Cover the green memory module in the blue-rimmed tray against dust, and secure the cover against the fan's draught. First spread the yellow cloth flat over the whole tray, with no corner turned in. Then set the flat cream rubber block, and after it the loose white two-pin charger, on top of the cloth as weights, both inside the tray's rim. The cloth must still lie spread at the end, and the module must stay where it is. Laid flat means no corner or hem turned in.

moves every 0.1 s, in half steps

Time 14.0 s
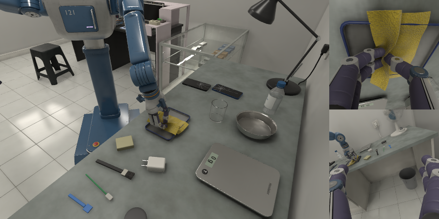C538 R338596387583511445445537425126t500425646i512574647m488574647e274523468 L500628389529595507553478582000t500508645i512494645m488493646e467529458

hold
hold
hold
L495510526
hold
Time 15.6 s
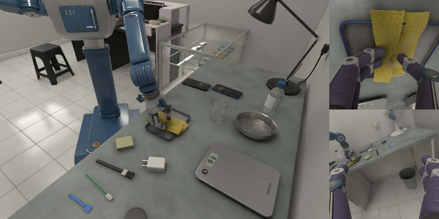C538 R338596387583511445445537425126t500425646i512574647m488574647e274523468 L501628389529595507553478582023t500533647i512494645m488491647e467529457

Lt500515498
hold
hold
L500508522497502503500
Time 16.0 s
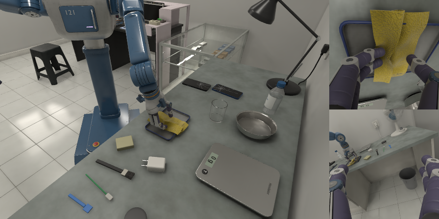C538 R338596387583511445445537425126t500425646i512574647m488574647e274523468 L501628389529595507553478582041t500550646i512494645m488490647e467529458

L502504516487502510500
L506502515478502515500
L506502515473502519500
L506502515474502517500
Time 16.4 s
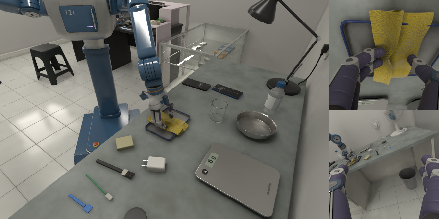C538 R338596387583511445445537425126t500425646i512574647m488574647e274523468 L501628390519598492556495582041t500551645i512494645m488490647e472520461

L504502511481500512500
L503502507490500506500
L502502506
hold
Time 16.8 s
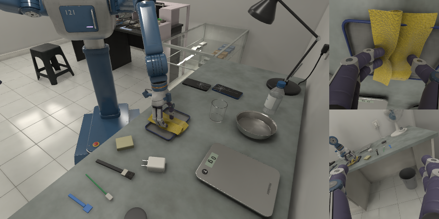C538 R338596387583511445445537425126t500425646i512574647m488574647e274523468 L501628390514598484557506582042t500551645i512493645m488490647e476517463

hold
Lt500506501i500491500m500492499
Lt500500503i500488502m500489501
Lt500495503i500487502m500488501
Lt500494503i500486502m500487501
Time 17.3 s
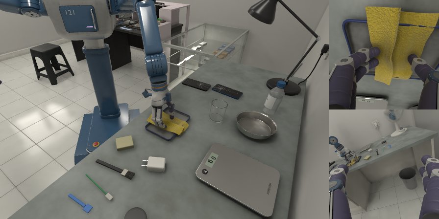C538 R338596387583511445445537425126t500425646i512574647m488574647e274523468 L501628390514598484557505582052t500552647i512483647m488481647e475517463

Lt500496503i500487501m500487501
Lt500499502i500487500m500487500
Lt500504501i500487500m500487500
Lt500512498i500487499m500487499
